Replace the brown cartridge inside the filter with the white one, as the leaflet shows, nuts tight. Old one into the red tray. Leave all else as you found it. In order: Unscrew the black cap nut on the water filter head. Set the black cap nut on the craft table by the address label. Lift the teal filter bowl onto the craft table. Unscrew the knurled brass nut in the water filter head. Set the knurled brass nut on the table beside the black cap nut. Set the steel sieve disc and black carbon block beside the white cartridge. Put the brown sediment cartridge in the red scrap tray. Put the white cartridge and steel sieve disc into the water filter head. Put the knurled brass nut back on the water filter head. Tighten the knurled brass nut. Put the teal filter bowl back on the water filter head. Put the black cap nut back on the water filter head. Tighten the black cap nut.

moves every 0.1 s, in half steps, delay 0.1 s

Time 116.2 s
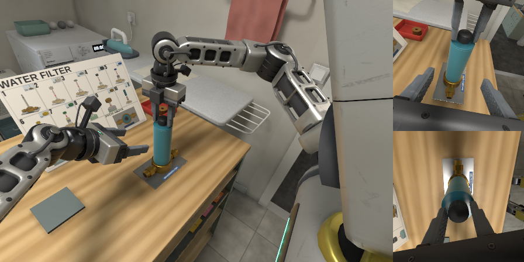C539 R488598372500600500598500479038e559547383 L472599351552550569580500440080e449563241

R500500500500380502500e500506502
R500500500500382502500
R500500500500382500500
R500502500500396500461
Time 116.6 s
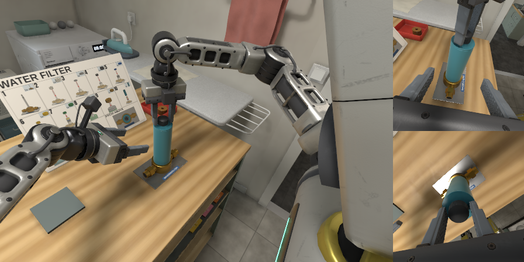C539 R488598372500600499578501563038e558550383 L472599351552550569580500440080e449563241

R500500500500478500500
R500500500500568500500e502490498
R500500500500612498500
R500500500500620498500
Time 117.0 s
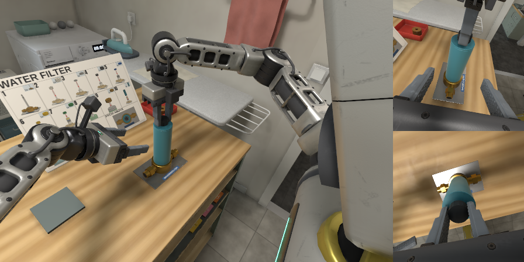C539 R487598372500600499580501560030e559549383 L472599351552550569580500440080e449562241

R500500500500620498500
R500500500500620498500e501486496 L500500500
R500500500500620498500
R500500500500620498500
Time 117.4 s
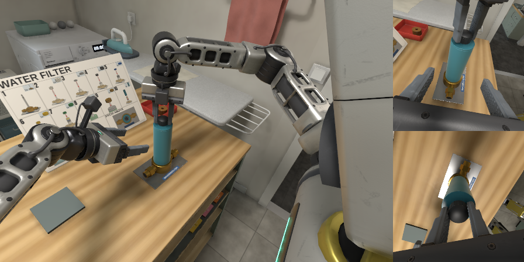C539 R488598372499600499599500486030e559547383 L472599351552550569580500440080e449563241

R500500500500620498500e499488496
R500500500498620498500
R500500500498618498500
R500500500498618498500e497484493
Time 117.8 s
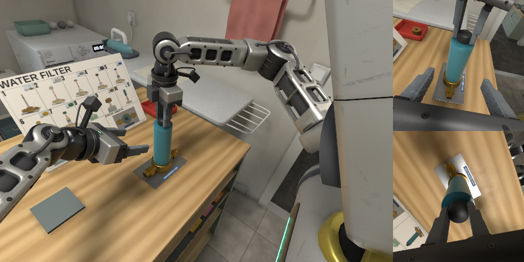C539 R488598372499600500541500409030e559545382 L472599351552550569580500440080e449562241

R500500500498620498500
R500500500498620498500
R500500500498620500500
R500500502498620500500e499482492
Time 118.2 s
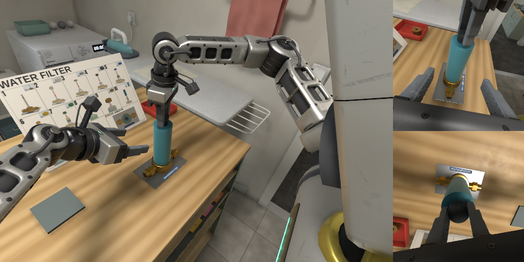C539 R488598372500600500455500411030e559541381 L472599351552550569580500440080e449563242

R500500502498620500500
R500500502500620500500
R500500502500618500500
R500500502500618500500
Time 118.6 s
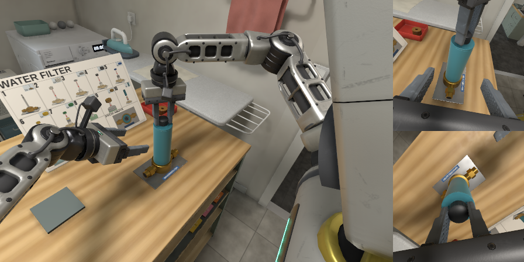C539 R488598372500600500402500479030e559538379 L472599351552550569580500440080e449563241

R500500502500620500500e500478490
R500500502500620500500
R500500502500620500500
R500500502500612500500
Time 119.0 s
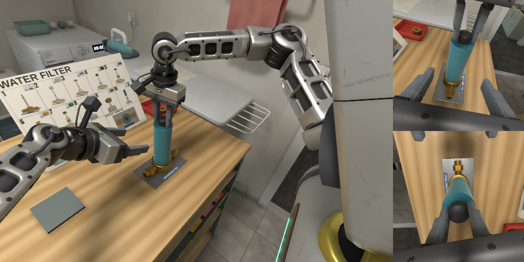C539 R487598372500600500422500563030e559534377 L472599351552550569580500440080e449563241

R500500502500570500500
hold
R500500502500504500500
hold
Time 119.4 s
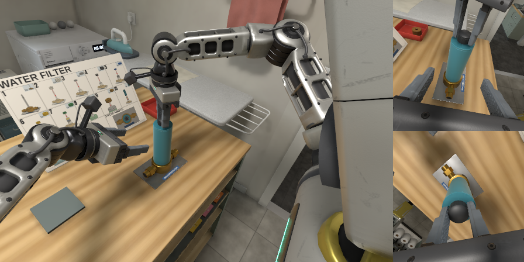C539 R487598372500600500455500589030e559533376 L472599351552550569580500440080e449563241

hold
R502500502500450500510
R502500502500400500509
R500500500500380500500
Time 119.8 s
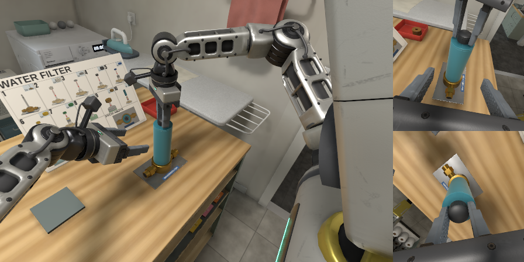C539 R488598372500600500435500576040e559535377 L472599351552550569580500440080e449563242

R500500498500380500500e501512506
R500500498500380500500
R500500500500380500500
R500500500500382502500
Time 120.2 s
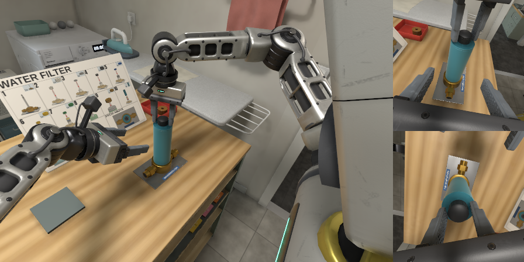C539 R488598372500600500400500496039e559538379 L472599351552550569580500440080e449563241

R500500500500382502500
R500500500500380500500
R500500500500380500500e499510504
R500500500500382502500
